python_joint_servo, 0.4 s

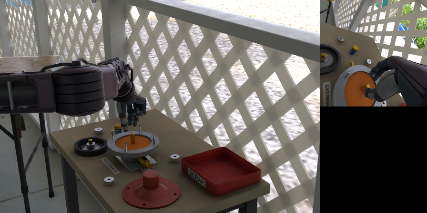R joints 109 68 -116 111 76 -45 29, 504 -249 103, 0 -1 -100, 93 36 0, 26, tips 13 20 104, 20 59 105, 5 59 105, -8 34 56, -18 33 50. Torso joints 627. Base. Camera -300 -1114 613, 68 64 -36, 67 -74 -3
arm.servo_j([1.897, 1.190, -2.033, 1.943, 1.318, -0.794, 0.504])
arm.gripper.move(0.026)
arm.move_thumb(0.013, 0.020, 0.104)
arm.move_index(0.020, 0.059, 0.105)
arm.move_middle(0.005, 0.059, 0.105)
arm.move_ring(-0.008, 0.034, 0.056)
arm.move_little(-0.018, 0.033, 0.050)
torso.move(0.627)
base.move(0.000, 0.000, 0.000)

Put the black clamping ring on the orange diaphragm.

arm.servo_j([1.927, 1.111, -2.044, 2.225, 1.083, -0.909, 0.930])
torso.move(0.625)
